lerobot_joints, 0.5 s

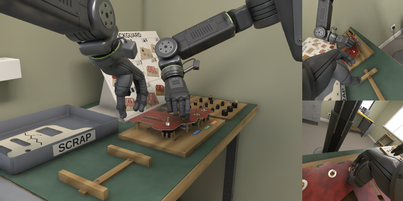R joints 80 13 -112 66 130 -78 -102, 438 -26 29, -11 -11 -99, -83 55 3, 4, tips 15 28 90, 15 52 91, 5 36 60, -8 34 54, -18 33 49. L joints 82 73 -103 129 83 -39 -14, 384 179 108, 0 0 -100, -38 92 0, 40, tips 13 -13 104, 20 -66 105, 6 -65 105, -8 -34 56, -18 -33 50. Torso joints 791. Base. Camera -68 461 273, 78 -57 -26, -59 -81 1
{"right_j1.pos": 80.1, "right_j2.pos": 12.7, "right_j3.pos": -111.6, "right_j4.pos": 66.4, "right_j5.pos": 129.8, "right_j6.pos": -77.7, "right_j7.pos": -101.7, "right_grip.pos": 5, "right_thumb_x.pos": 14.7, "right_thumb_y.pos": 27.8, "right_thumb_z.pos": 90.2, "right_index_x.pos": 15.2, "right_index_y.pos": 51.9, "right_index_z.pos": 91.0, "right_middle_x.pos": 5.2, "right_middle_y.pos": 36.5, "right_middle_z.pos": 60.2, "right_ring_x.pos": -7.9, "right_ring_y.pos": 34.0, "right_ring_z.pos": 53.6, "right_little_x.pos": -18.0, "right_little_y.pos": 32.9, "right_little_z.pos": 48.8, "left_j1.pos": 82.0, "left_j2.pos": 73.0, "left_j3.pos": -103.2, "left_j4.pos": 129.2, "left_j5.pos": 83.3, "left_j6.pos": -39.2, "left_j7.pos": -14.1, "left_grip.pos": 49, "left_thumb_x.pos": 12.8, "left_thumb_y.pos": -13.1, "left_thumb_z.pos": 104.3, "left_index_x.pos": 19.6, "left_index_y.pos": -65.7, "left_index_z.pos": 105.2, "left_middle_x.pos": 5.5, "left_middle_y.pos": -65.3, "left_middle_z.pos": 104.9, "left_ring_x.pos": -7.9, "left_ring_y.pos": -33.9, "left_ring_z.pos": 55.6, "left_little_x.pos": -17.7, "left_little_y.pos": -32.6, "left_little_z.pos": 50.0, "t1.pos": 791.4, "forward.pos": 0.0, "left.pos": 0.0, "turn_left.pos": 0.0}

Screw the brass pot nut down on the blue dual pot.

{"right_j1.pos": 87.6, "right_j2.pos": 30.0, "right_j3.pos": -123.0, "right_j4.pos": 94.9, "right_j5.pos": 126.1, "right_j6.pos": -26.8, "right_j7.pos": -47.6, "right_grip.pos": 0, "right_thumb_x.pos": 15.7, "right_thumb_y.pos": 35.2, "right_thumb_z.pos": 87.4, "right_index_x.pos": 16.2, "right_index_y.pos": 45.1, "right_index_z.pos": 88.6, "right_middle_x.pos": 5.1, "right_middle_y.pos": 36.1, "right_middle_z.pos": 56.1, "right_ring_x.pos": -7.9, "right_ring_y.pos": 33.6, "right_ring_z.pos": 50.5, "right_little_x.pos": -17.5, "right_little_y.pos": 32.8, "right_little_z.pos": 45.7, "left_j1.pos": 81.6, "left_j2.pos": 72.9, "left_j3.pos": -103.5, "left_j4.pos": 128.8, "left_j5.pos": 83.1, "left_j6.pos": -38.7, "left_j7.pos": -14.3, "left_grip.pos": 49, "left_thumb_x.pos": 13.0, "left_thumb_y.pos": -12.8, "left_thumb_z.pos": 104.3, "left_index_x.pos": 19.6, "left_index_y.pos": -65.1, "left_index_z.pos": 105.2, "left_middle_x.pos": 5.0, "left_middle_y.pos": -66.1, "left_middle_z.pos": 104.9, "left_ring_x.pos": -8.7, "left_ring_y.pos": -33.9, "left_ring_z.pos": 55.8, "left_little_x.pos": -17.5, "left_little_y.pos": -32.6, "left_little_z.pos": 50.1, "t1.pos": 794.5, "forward.pos": 0.0, "left.pos": 0.0, "turn_left.pos": 0.0}
